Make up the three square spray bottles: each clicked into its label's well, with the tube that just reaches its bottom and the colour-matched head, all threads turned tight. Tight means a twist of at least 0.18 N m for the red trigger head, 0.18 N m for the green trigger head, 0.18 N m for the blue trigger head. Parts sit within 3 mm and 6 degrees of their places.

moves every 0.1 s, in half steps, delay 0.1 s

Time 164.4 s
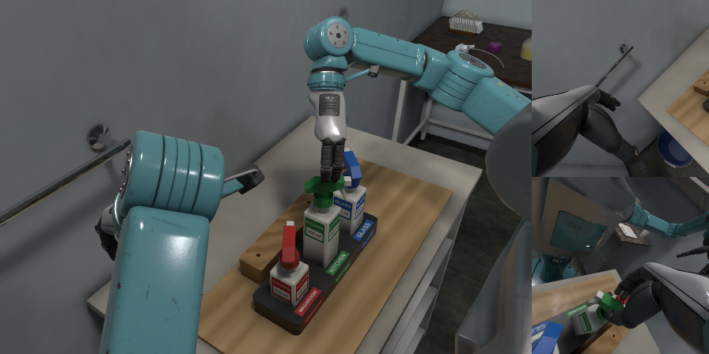C538 R524619409500600500491500400032t515523625i521570625m504571625e587595443 L462598335500600500576500435096t515512623i521394624m504394625e478592260

R498528498t500507500i500495500m500495500
R502528500500500500500
R500520502t500506500i500495500m500495500
Rt500500499i500495500m500495500
R500502500500512500500t500499500i500495500m500495500
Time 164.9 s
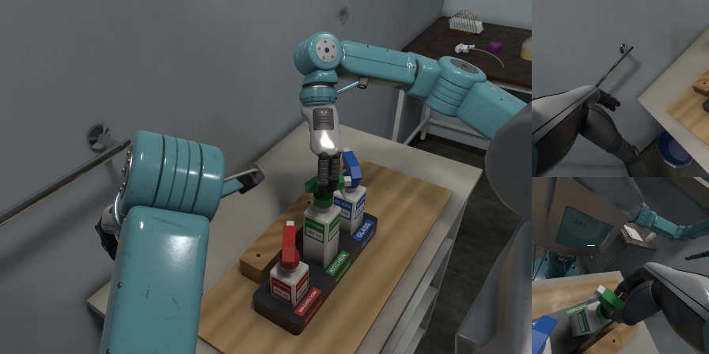C538 R522624408501600500496500400022t515528625i521565625m504566625e585598443 L462598335500600500576500435096t515512623i521394624m504394625e478591260

R500500500500538500500i500495500m500495500
R500500500500558500500m499500500
R500500502500564502500t501512497i499494498m500497498e559492527
R500502504500566500500t503525491i499487494m500492496
R500500504500566500500t504533486i499480491m501487495
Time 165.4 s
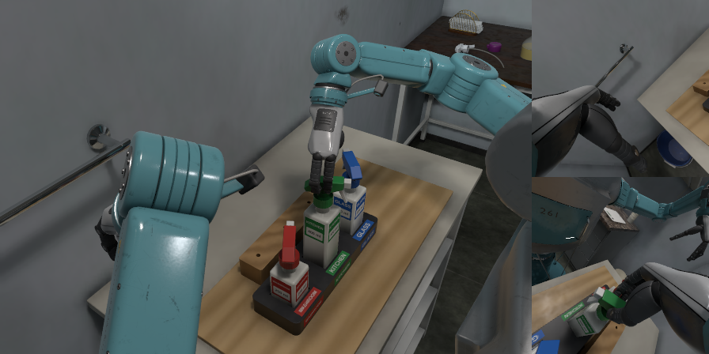C538 R522625407500600500462500407019t515528625i521561626m504564626e593597447 L462598335500600500576500435096t515512623i521394624m504394625e478591260

R500500504500566500500t504531487m501487495
R501498504500568502500e545468508
R501498504500562500500t503529488
R503500504500552500500m500486494
R503500504500544500500
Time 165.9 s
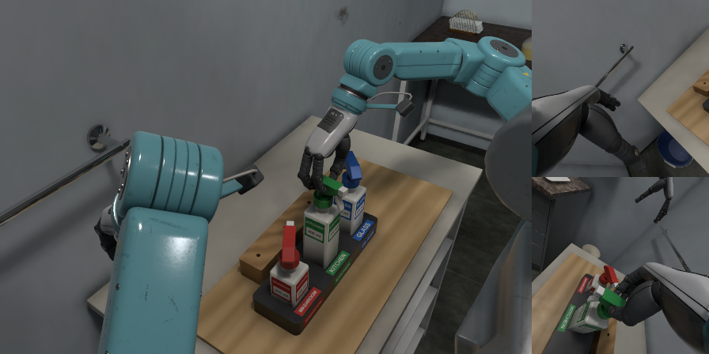C538 R522625407500600500415500448016t515531624i523561625m505564626e606590450 L461598335500600500576500435096t515512623i521394624m504394625e479591260

R503498504500542500500
R503498504500542500500
R503498504500542500500
R505498505500542498500
R505498507502540498500e503470490
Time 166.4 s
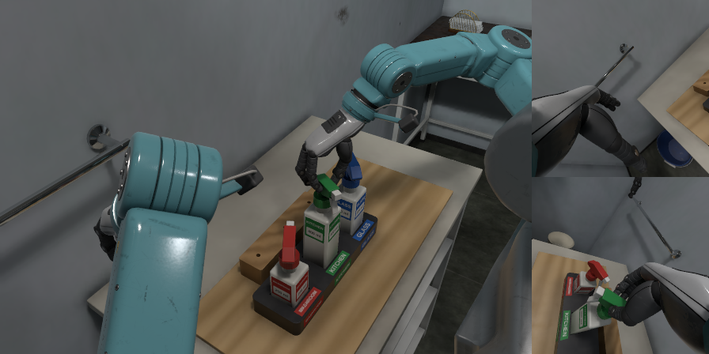C538 R521625407500600499402500479016t515531624i523561625m505564626e608587450 L461598335500600500576500435096t515512623i521394624m504394625e479591260

R505500507502542498500t506528488
R505498507500542500500
R505498507500538500500
R507498507500528498500t509528488m499482492
R502500500500496500500
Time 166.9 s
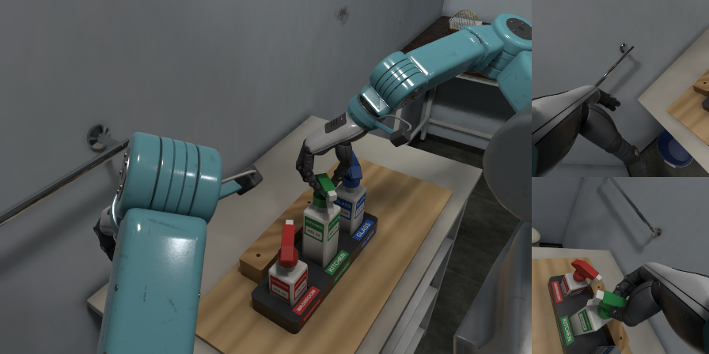C538 R521625407499600500401499514017t512531623i523560625m506566626e606580447 L461598335500600500576500435096t515512623i521394624m504394625e478592260

hold
hold
Rt510529487m500483493
hold
Rt509524492i497484494m500487495
